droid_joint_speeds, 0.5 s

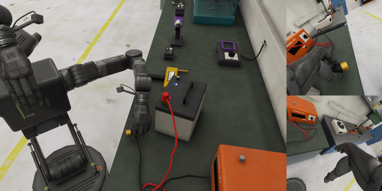R joints 150 7 -71 73 -81 113 -110, 368 27 1303, 0 0 -100, 100 0 0, 96, tips 15 -12 123, 21 106 124, 4 106 125, -13 107 122, -28 104 102. L joints -39 82 58 122 100 -54 5, 413 336 939, 7 -27 -96, -91 37 -17, 26, tips 14 -13 125, 22 -54 127, 4 -53 126, -12 -48 122, -28 -50 109. Torso joints 199. Camera 960 50 1731, -63 38 -68, 53 85 -1

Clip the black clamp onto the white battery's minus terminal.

[0.00, 0.00, 0.00, 0.00, 0.00, 0.00, 0.00, 0.00, 0.000, 0.000, 0.000, 0.000, 0.000, 0.000, 0.000, 0.000, 0.000, 0.000, 0.000, 0.000, 0.000, 0.000, 0.000, 0.01, 0.01, 0.01, 0.00, 0.01, -0.01, 0.01, 0.91, 0.002, -0.029, -0.009, -0.001, 0.015, -0.006, 0.000, 0.012, -0.003, 0.000, 0.000, 0.000, 0.000, 0.000, 0.000, 0.000]
